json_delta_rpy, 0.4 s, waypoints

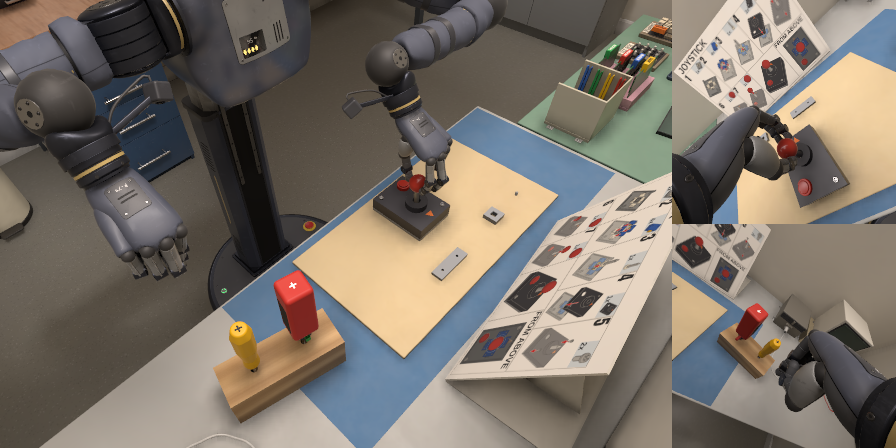R 418 -381 1111, 0 0 -100, 100 0 0, 0, tips 21 44 80, 17 47 124, 7 43 74, -10 40 67, -22 39 60. L 462 63 959, 0 1 -100, -100 4 0, 26, tips 15 -25 125, 24 -66 125, 6 -67 125, -10 -42 56, -22 -41 51. Base. Camera 819 -462 1585, -48 42 -77, 70 71 -5

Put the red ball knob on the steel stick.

{"right": {"position": {"x": 0.2, "y": 0.3, "z": 0.1}, "grip": 0.01, "thumb": {"thumb_x": 0.0, "thumb_y": 0.1, "thumb_z": -0.1}, "index": {"index_x": -0.6, "index_y": 1.4, "index_z": 1.0}, "middle": {"middle_x": 0.0, "middle_y": 0.0, "middle_z": -0.1}, "ring": {"ring_x": 0.0, "ring_y": 0.0, "ring_z": -0.1}, "little": {"little_x": 0.3, "little_y": -0.8, "little_z": 0.7}}, "left": {"position": {"x": -0.1, "y": 1.4, "z": -2.3}, "rotation": {"roll": 0.0, "pitch": 0.3, "yaw": -42.5}, "grip": 0.12, "thumb": {"thumb_x": 1.0, "thumb_y": -14.0, "thumb_z": -3.2}, "index": {"index_x": -1.0, "index_y": 6.2, "index_z": -1.2}, "middle": {"middle_x": 0.4, "middle_y": 6.2, "middle_z": -2.1}, "ring": {"ring_x": -0.3, "ring_y": 0.5, "ring_z": 0.3}, "little": {"little_x": 0.4, "little_y": 0.0, "little_z": -0.1}}, "base": {"forward": -0.1, "left": 0.0, "turn_left": 0.0}}
